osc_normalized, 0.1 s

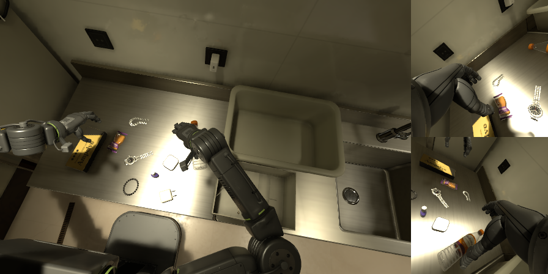R 475 -224 1031, 0 0 -100, 67 75 0, 81, tips 13 -21 98, 18 99 99, 3 99 100, -11 100 96, -24 96 80. L 471 108 1016, 8 -16 -98, -99 8 -10, 63, tips 13 -1 104, 18 -77 105, 3 -77 105, -10 -78 102, -24 -77 91. Base. Camera 251 -302 1666, 38 2 -92, 17 -98 5

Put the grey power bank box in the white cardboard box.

[0.012, 0.157, -0.051, -0.001, 0.001, 0.056, -1.00, 0.000, 0.010, 0.007, 0.000, 0.000, 0.006, 0.000, 0.000, 0.000, 0.000, 0.000, 0.000, 0.000, 0.000, 0.000, -0.053, 0.074, -0.030, -0.087, 0.095, 0.162, -0.33, 0.000, -0.050, -0.005, 0.000, 0.032, 0.000, 0.000, 0.034, 0.000, 0.000, 0.012, 0.000, -0.001, 0.007, 0.001, 0.000, 0.000, 0.000]
